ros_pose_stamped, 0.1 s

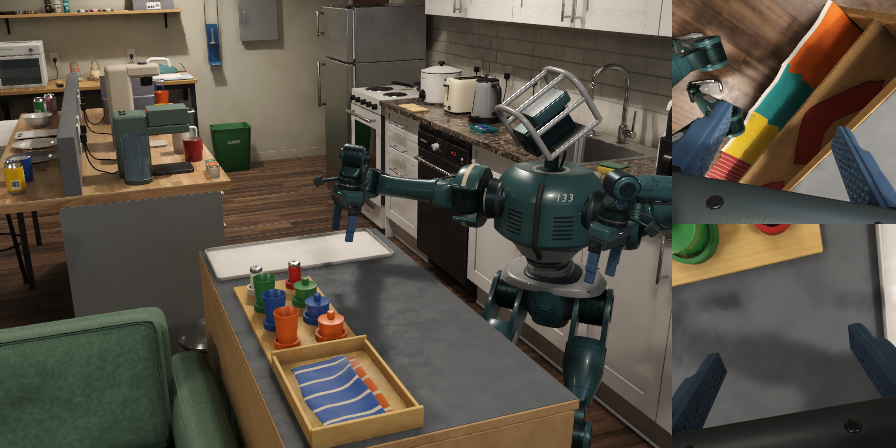R 359 -473 154, 14 -11 -98, -66 -75 -1, 99. L 388 204 164, 6 -10 -99, 93 -34 9, 80. Base. Camera 1986 420 811, -82 -46 -32, -48 88 -2
right_pose: {position: {x: 0.3594, y: -0.4734, z: 0.1537}, orientation: {x: 0.931, y: -0.355, z: 0.083, w: 0.026}}
right_gripper: {position: 0.0986}
left_pose: {position: {x: 0.3880, y: 0.2037, z: 0.1635}, orientation: {x: 0.820, y: 0.570, z: -0.006, w: 0.060}}
left_gripper: {position: 0.0802}
base: {forward: 0.0000, left: 0.0000, turn_left: 0.000}

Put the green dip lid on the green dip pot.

right_pose: {position: {x: 0.3237, y: -0.4753, z: 0.1536}, orientation: {x: 0.921, y: -0.379, z: 0.078, w: 0.027}}
right_gripper: {position: 0.1036}
base: {forward: 0.0001, left: 0.0002, turn_left: 0.000}
